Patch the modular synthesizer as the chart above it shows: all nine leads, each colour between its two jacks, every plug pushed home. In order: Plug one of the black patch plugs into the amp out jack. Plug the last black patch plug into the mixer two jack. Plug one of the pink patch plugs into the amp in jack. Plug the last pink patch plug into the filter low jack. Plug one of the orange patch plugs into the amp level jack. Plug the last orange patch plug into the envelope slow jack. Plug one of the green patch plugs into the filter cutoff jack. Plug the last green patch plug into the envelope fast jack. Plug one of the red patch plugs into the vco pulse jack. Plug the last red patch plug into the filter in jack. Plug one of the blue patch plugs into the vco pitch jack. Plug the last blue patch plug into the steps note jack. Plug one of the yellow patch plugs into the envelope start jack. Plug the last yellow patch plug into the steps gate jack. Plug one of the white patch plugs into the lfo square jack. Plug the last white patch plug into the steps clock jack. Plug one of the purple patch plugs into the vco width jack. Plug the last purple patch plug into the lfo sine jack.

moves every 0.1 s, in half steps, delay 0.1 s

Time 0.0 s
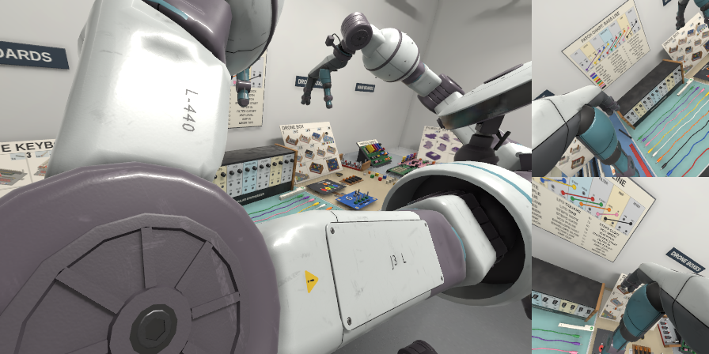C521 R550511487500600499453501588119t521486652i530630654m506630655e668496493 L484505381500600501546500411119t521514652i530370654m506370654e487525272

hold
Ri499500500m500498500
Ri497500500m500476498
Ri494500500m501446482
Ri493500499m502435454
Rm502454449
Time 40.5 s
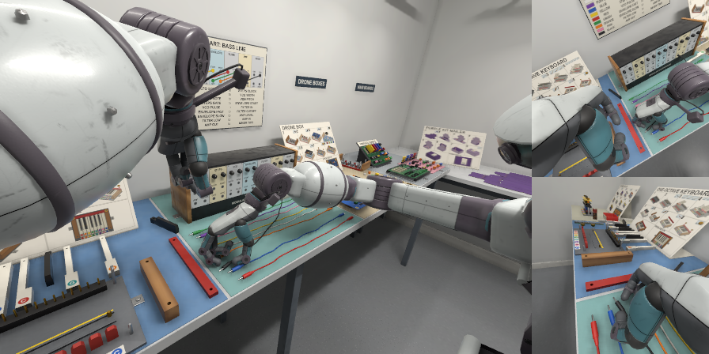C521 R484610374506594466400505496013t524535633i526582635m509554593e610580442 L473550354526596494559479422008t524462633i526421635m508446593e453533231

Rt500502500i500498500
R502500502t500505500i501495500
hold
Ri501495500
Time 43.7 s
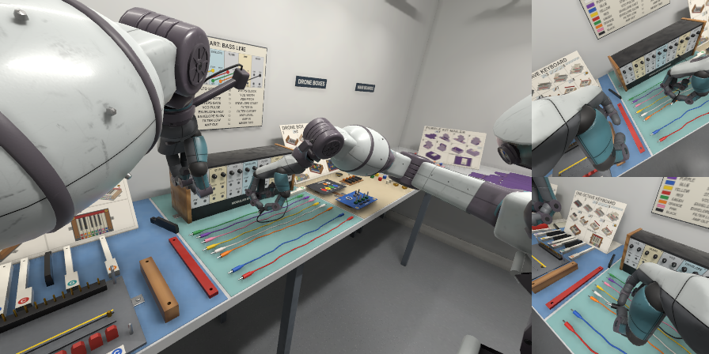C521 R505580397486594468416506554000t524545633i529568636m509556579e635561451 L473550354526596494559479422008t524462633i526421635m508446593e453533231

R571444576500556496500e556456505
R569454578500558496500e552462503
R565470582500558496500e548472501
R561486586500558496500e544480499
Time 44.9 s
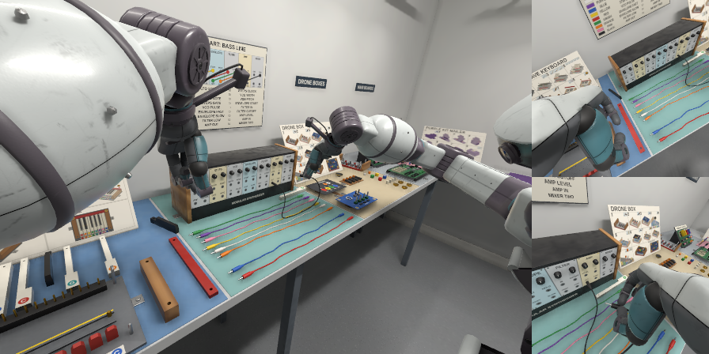C521 R544576455464593499529512595000t524545633i529568636m509556579e664552451 L473550354526596494559479422008t524462633i526421635m508446593e453533231

R536534596500554498500e504476500
R518532591500550498500e482480503
R489528581500542498500e454470505
R466522568500536500500e436476506
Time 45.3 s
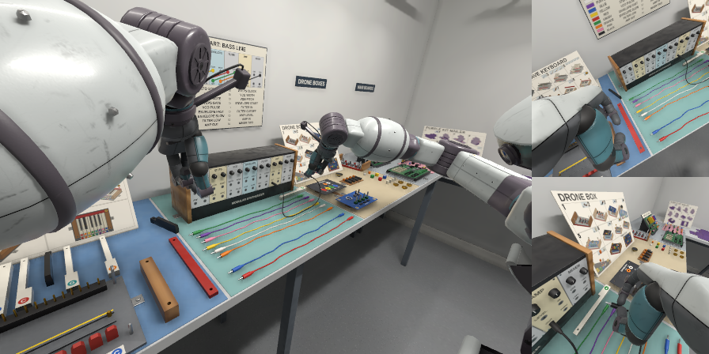C521 R551583475466594511562513578000t525544633i531567635m509556579e665548451 L473550354526596494559479422008t524462633i526421635m508446593e453533231

R457514555500528500500e436492506
R464514540500520500500e442500504
R479508523e468504502
R492502506e490502501
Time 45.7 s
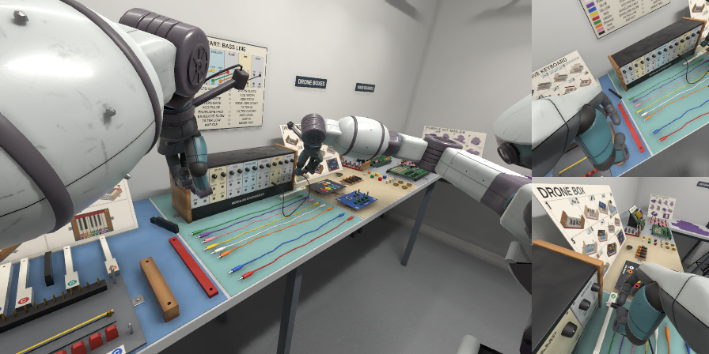C521 R544586485469594516574514566000t525544633i531567636m509556579e654545452 L473550354526596494559479422008t524462633i526421635m508446593e453533231

Re496500500
R498498498502500500500
hold
hold
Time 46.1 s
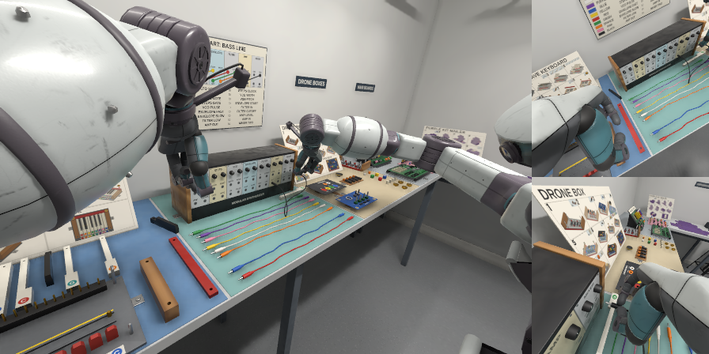C521 R543586486469593517575513565000t525544633i531567635m509556579e652545452 L473550354526596494559479422008t524462633i526421635m508446593e453533231

hold
hold
hold
R515494481e516492499
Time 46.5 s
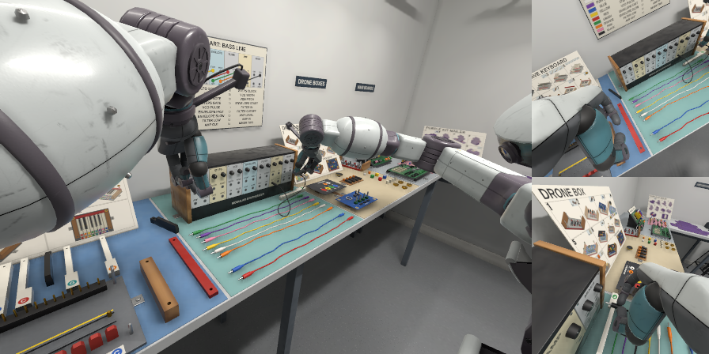C521 R543586486469593517575513565000t525544633i531567635m509556579e652545452 L473550354526596494559479422008t524462633i526421635m508446593e453533231

R530492462500498500500e532472496
R535492446500488500500t504511495i499489493e548476495
R527496442500478498500e546488495
R507508451502470498500e532500496
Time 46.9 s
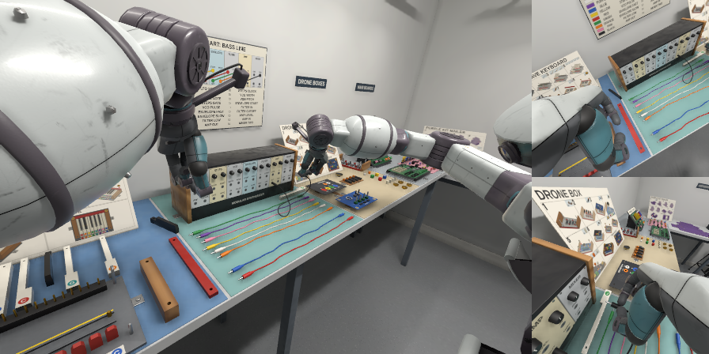C521 R547585480468593517573513567000t525544633i530567635m509556579e658541451 L473550354526596494559479422008t524462633i526421635m508446593e453533231

R488514469502466498500i502490495
R479518477502464498500
R479520477502464498500
R479516477502464500500
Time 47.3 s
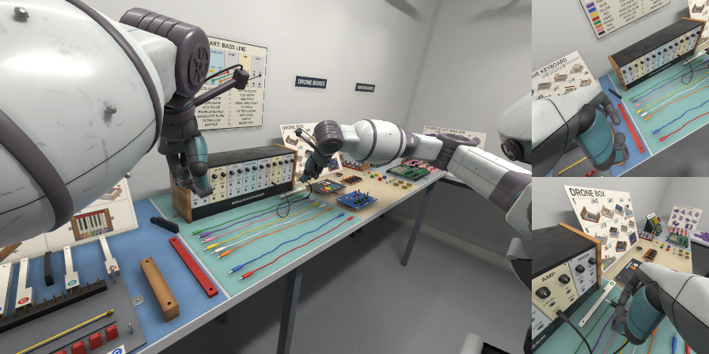C521 R546588471467594510553510584000t528544634i528567636m509556579e663542451 L473550354526596494559479422008t524462633i526421635m508446593e453532230

R479516477502464500500
R479516477504464500500
R479518477504466500500
R479522477504466500500
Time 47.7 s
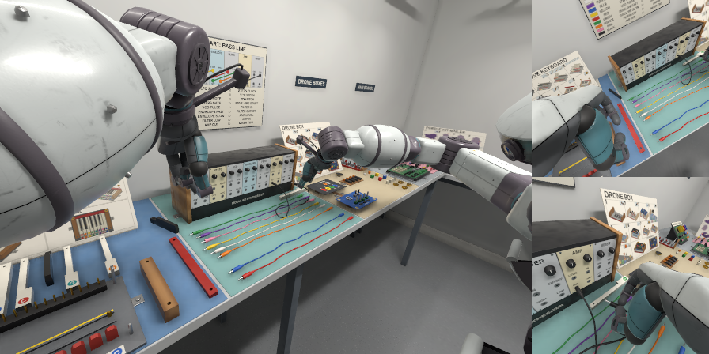C521 R541591466466594504530507595000t528544634i528567636m509556579e666544450 L473550354526596494559479422008t524462633i526421635m508446593e453532230

R479526479502468502500t500511494i501490493
R485538483502474502500
R491548489500484502500
R496550494500492502500
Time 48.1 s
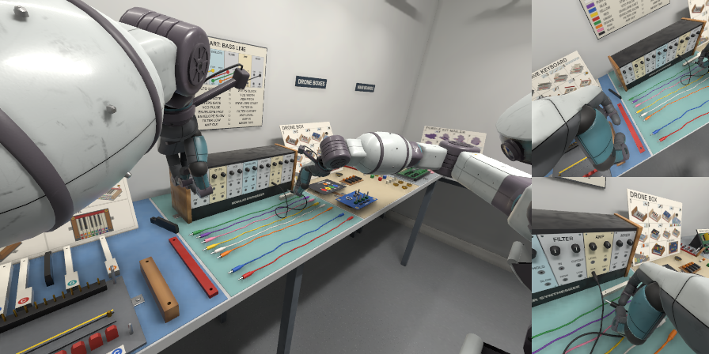C521 R538598461466594499510505599000t527544634i527567635m509556579e668548450 L473550354526596494559479422008t524462633i526421635m508446593e453532230

R498548500
R500544500
R500540500e496512500
R500524500
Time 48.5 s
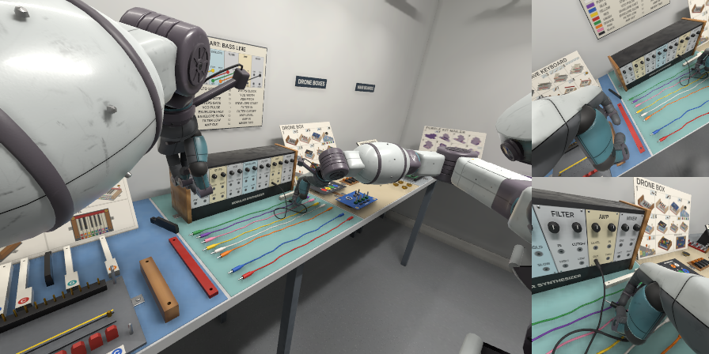C521 R537607461465594498508505600000t527544634i527567635m509556579e669553450 L473550354526596494559479422008t524462633i526421635m508446593e453532230

hold
R500498500500500500500
hold
Rt500508496i502492496
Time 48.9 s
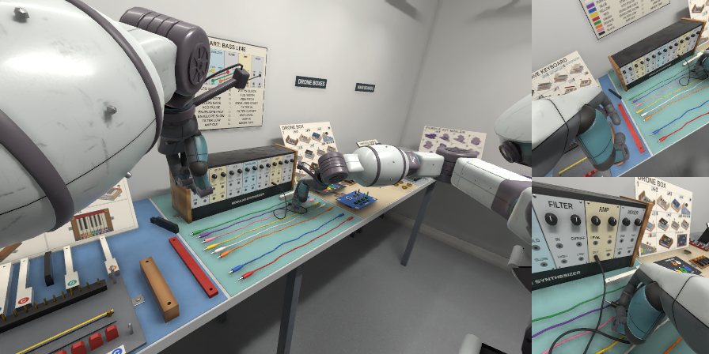C521 R537609461465594498508505600000t527544634i527567635m509556579e669553450 L473550354526596494559479422008t524462633i526421635m508446593e453533231

R500502498500500498500t500503499i501497499
R500502496t500499500i500501500
hold
Rt500499500i499501500
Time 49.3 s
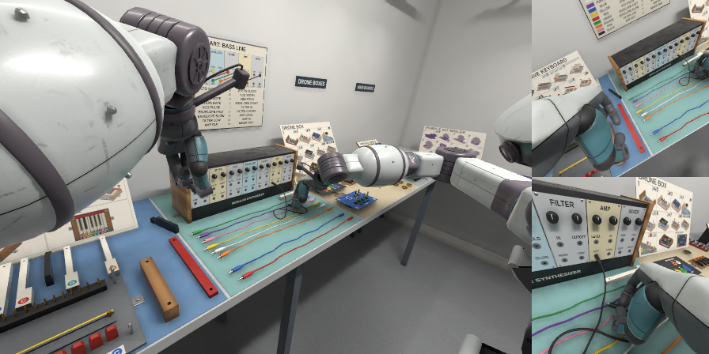C521 R537610461466594498508505600000t527544634i528568636m509556579e669553450 L473550354526596494559479422008t524462633i526421635m508446593e453533231

Rt500498500i499502500
R500498500t500496500i500505500m500499502
R502490500t499494500i499509500m500499507
R504478500t498495500m500498509
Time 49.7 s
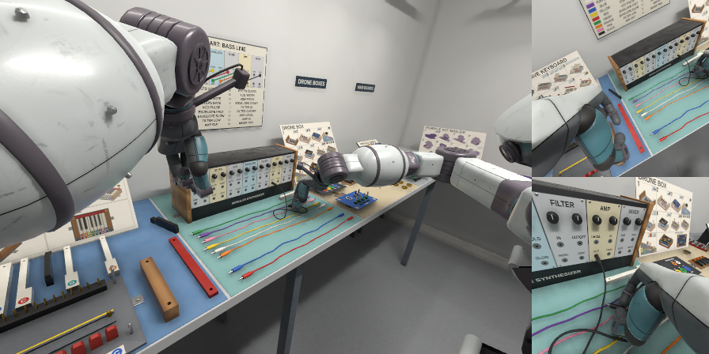C521 R537609460466594498508505600001t527542634i527570636m509556579e669553450 L473550354526596494559479422008t524462633i526421635m508446593e453533231

R516470499t498498500m500499509
R530466498m500500507
R538468498
R536474498
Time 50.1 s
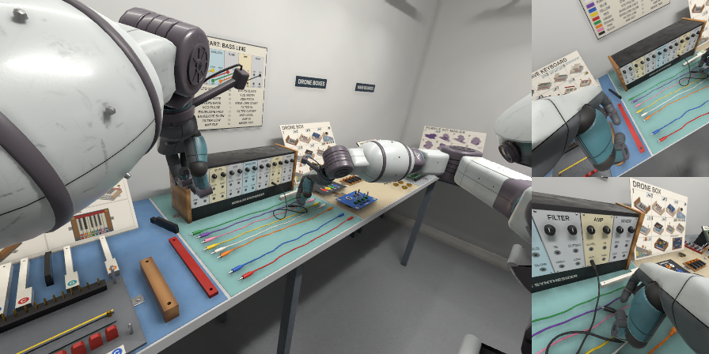C521 R541603460466594498508505600007t525538634i526578636m509554591e672552450 L473550354526596494559479422008t524462633i526421635m508446593e453533231

R524486499m500500501
hold
hold
hold
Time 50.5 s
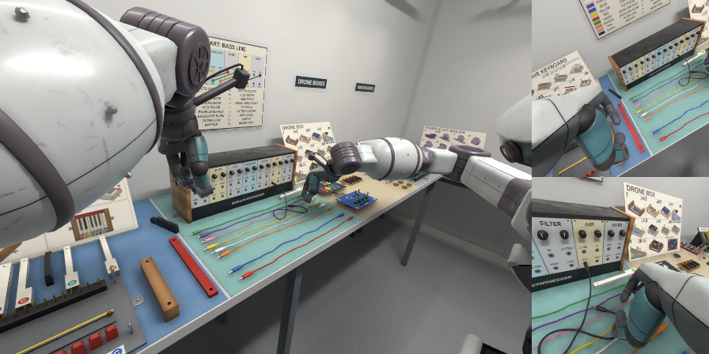C521 R545600460466594498508505600007t525538634i526578636m509554592e677551448 L473550354526596494559479422008t524462633i526421635m508446593e453533231

R482510501500492500500
R464520504500484500500e480500505
R452530505500478500500
R454532505500480500500
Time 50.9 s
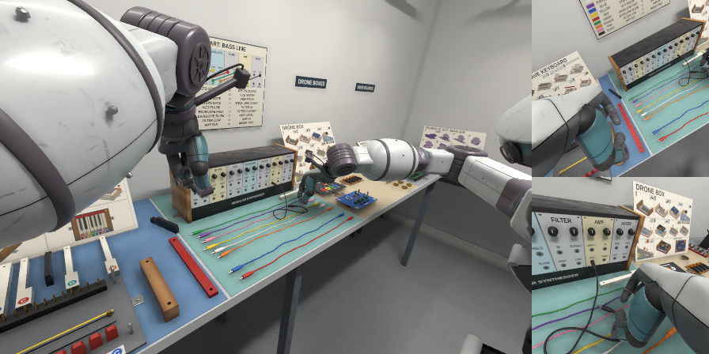C521 R541603460466594495500505600007t525538634i526578636m509554592e675551449 L473550354526596494559479422008t524462633i526421635m508446593e453533231

R470530502500486500500
R490526501
R500516500
hold
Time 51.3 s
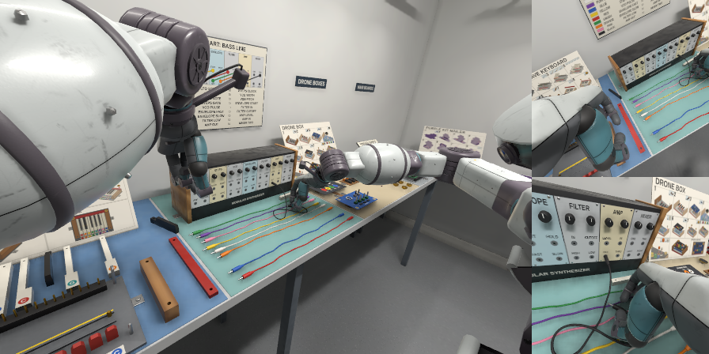C521 R535609461467594492492506600007t525538634i526578636m509554592e671553450 L473550354526596494559479422008t524462633i526421635m508446593e453533231

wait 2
R500502500
R500506498500500502500
R498508498
R498508500
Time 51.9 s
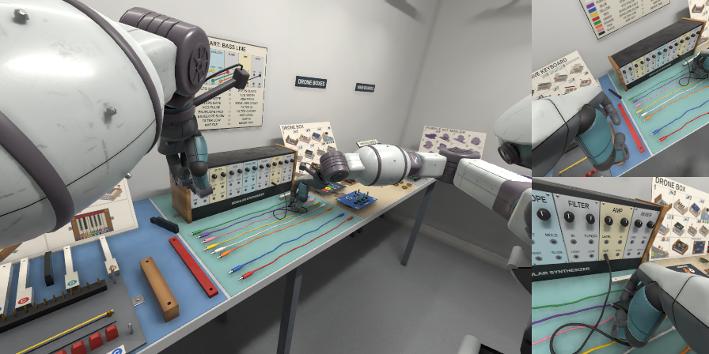C521 R535610461467594492492505600007t525538634i526578636m509554592e672554450 L473550354526596494559479422008t524462633i526421635m508446593e453533231

R500506500
R500508500i500501500
R500500500
hold
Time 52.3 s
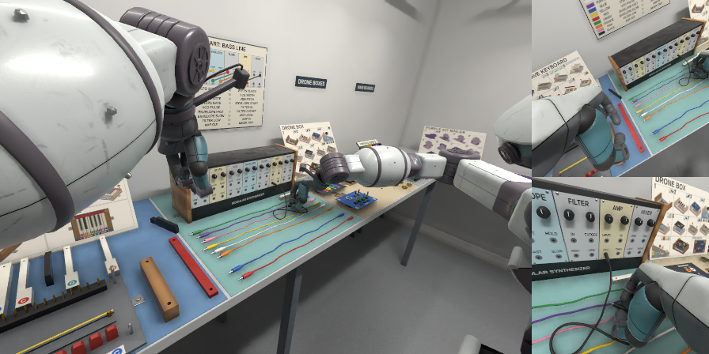C521 R535611461466594493492505600007t525538634i526578635m509554592e672555450 L473550354526596494559479422008t524462633i526421635m508446593e453533231

hold
hold
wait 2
Rt499504499i500497500
Rt499505499i500495500
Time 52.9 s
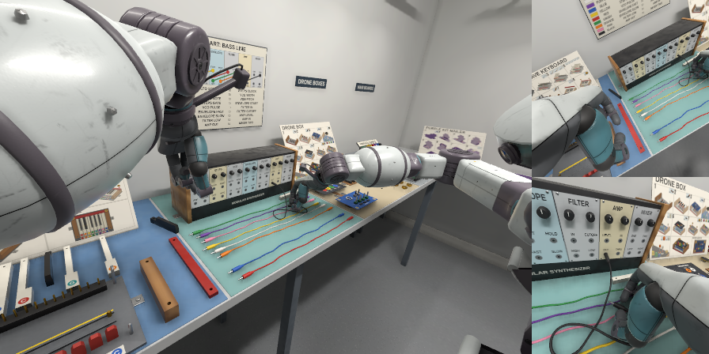C521 R535610461466594492492505600007t525538634i526578635m509554592e672555450 L473550354526596494559479422008t524462633i526421635m508446593e453533231

Rt500505500
Ri500495500
Rt500502500i500495500
Rt500503500i501495500
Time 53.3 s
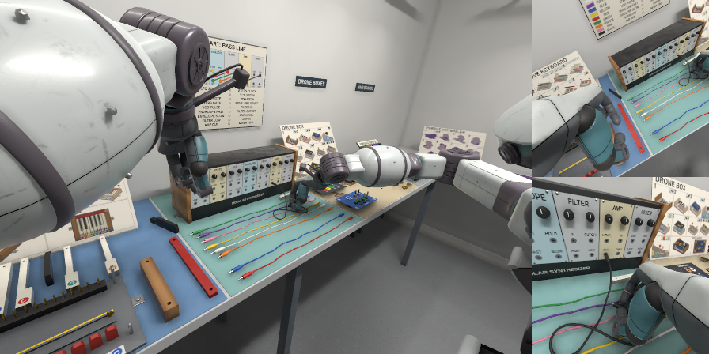C521 R535610461466594492492505600000t524543633i527572636m509554592e672555450 L473550354526596494559479422008t524462633i526421635m508446593e453533231

Rt500504500i501495500
Rt500500499i500498500
Rt500503498i500497498
R500504502t501504498i501496498m500500497
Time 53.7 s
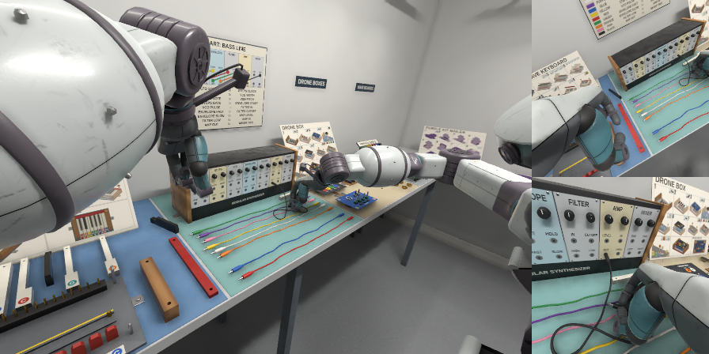C521 R535610461466594492492505600000t524544633i527568636m509554592e672555450 L473550354526596494559479422008t524462633i526421635m508446593e453533231

hold
R500502500t501505499i501496498m500500496
Rt501505498i501495497m500500496
Rt501506498m500500496
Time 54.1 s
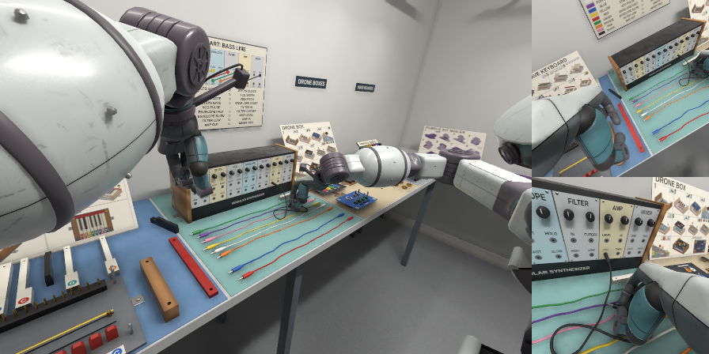C521 R535611461466594492492505600000t524545633i528568636m509554588e672555450 L473550354526596494559479422008t524462633i526421635m508446593e453533231

Ri501494497m500500496
Rt501507497m500500497
Ri501493496m500501497
Rt501508497i501492496m500501497
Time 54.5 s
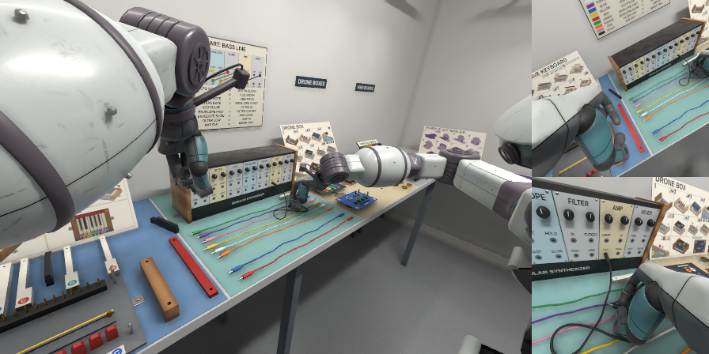C521 R535611461466594492492505600000t524545633i528568636m509554584e672555450 L473550354526596494559479422008t524462633i526421635m508446593e453533231

hold
R500496500t501509496i501491495m500500498
R500482500t501510496
R500462502500502500500t501510495i502490494
